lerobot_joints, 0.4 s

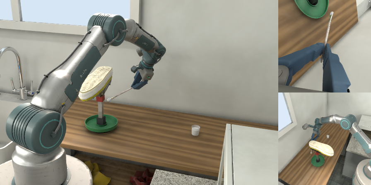R joints 6 48 68 33 62 19, 748 44 187, 14 47 -87, 61 65 45, 3. Torso joints 266. Base. Camera -499 -574 692, 84 40 -36, 44 -90 3
{"j1.pos": 6.0, "j2.pos": 48.0, "j3.pos": 67.8, "j4.pos": 32.8, "j5.pos": 62.4, "j6.pos": 18.8, "grip.pos": 4, "t1.pos": 266.3, "forward.pos": 0.0, "left.pos": 0.0, "turn_left.pos": 0.0}

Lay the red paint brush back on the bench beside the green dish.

{"j1.pos": 9.1, "j2.pos": 56.9, "j3.pos": 70.1, "j4.pos": 47.9, "j5.pos": 59.6, "j6.pos": 29.3, "grip.pos": 0, "t1.pos": 266.3, "forward.pos": 0.2, "left.pos": -0.1, "turn_left.pos": 0.0}
